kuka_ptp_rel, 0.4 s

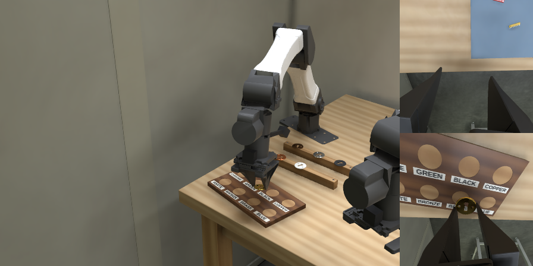R joints 30 37 68 65 90 3, 432 -81 62, 16 9 -98, -47 88 1, 31. L joints 1 26 75 80 89 -2, 397 297 113, -2 -1 -100, 4 100 -1, 75. Camera 1181 820 832, -48 -74 -47, -83 56 -4

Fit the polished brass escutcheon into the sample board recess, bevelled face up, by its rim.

R: PTP_REL {A1 -1.65, A2 3.90, A3 -2.72, A4 -1.55, A5 -0.34, A6 -3.42}
R: GRIP(26.8)
